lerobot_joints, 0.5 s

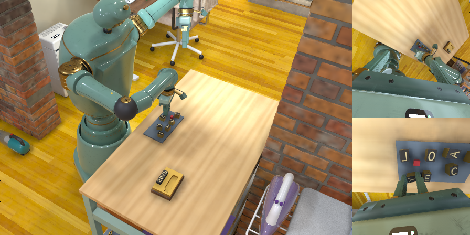R joints 103 15 -95 106 -123 102 -134, 427 -4 34, 0 0 -100, 23 -97 0, 23. L joints 150 57 -97 119 156 -101 119, 411 185 310, 22 -31 -92, 35 -86 37, 110. Torso joints 238. Base. Camera 1021 -1075 1185, -32 64 -70, 87 49 4
{"right_j1.pos": 103.0, "right_j2.pos": 14.6, "right_j3.pos": -95.1, "right_j4.pos": 106.3, "right_j5.pos": -122.6, "right_j6.pos": 102.4, "right_j7.pos": -133.7, "right_grip.pos": 21, "left_j1.pos": 149.8, "left_j2.pos": 57.1, "left_j3.pos": -97.3, "left_j4.pos": 118.6, "left_j5.pos": 156.0, "left_j6.pos": -100.7, "left_j7.pos": 119.1, "left_grip.pos": 100, "t1.pos": 238.3, "forward.pos": 0.0, "left.pos": 0.0, "turn_left.pos": 0.0}

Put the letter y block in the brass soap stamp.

{"right_j1.pos": 107.0, "right_j2.pos": 15.7, "right_j3.pos": -91.3, "right_j4.pos": 106.8, "right_j5.pos": -120.0, "right_j6.pos": 107.1, "right_j7.pos": -135.1, "right_grip.pos": 0, "left_j1.pos": 149.7, "left_j2.pos": 57.1, "left_j3.pos": -97.3, "left_j4.pos": 118.6, "left_j5.pos": 155.8, "left_j6.pos": -100.6, "left_j7.pos": 119.0, "left_grip.pos": 100, "t1.pos": 238.9, "forward.pos": 0.0, "left.pos": 0.0, "turn_left.pos": 0.0}
